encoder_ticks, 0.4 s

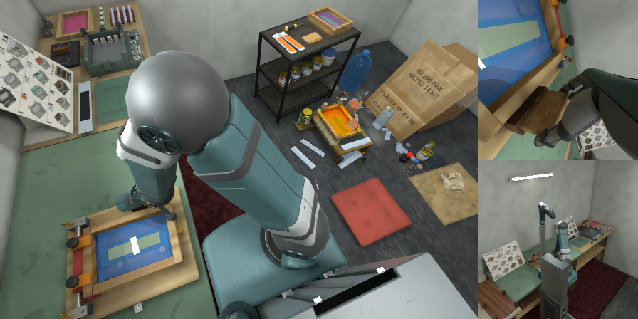R joints -52 27 136 -29 -51, 359 362 83, 55 -4 -83, -1 100 -6, 60, tips 15 -3 124, 15 101 125, 6 45 63. Torso joints 695. Base. Camera 3 150 766, 47 -18 -87, -35 -94 0
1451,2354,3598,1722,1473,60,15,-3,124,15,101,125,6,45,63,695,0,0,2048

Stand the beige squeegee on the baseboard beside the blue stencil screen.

1450,2354,3597,1723,1474,71,15,-13,123,15,106,124,6,44,68,695,0,0,2048
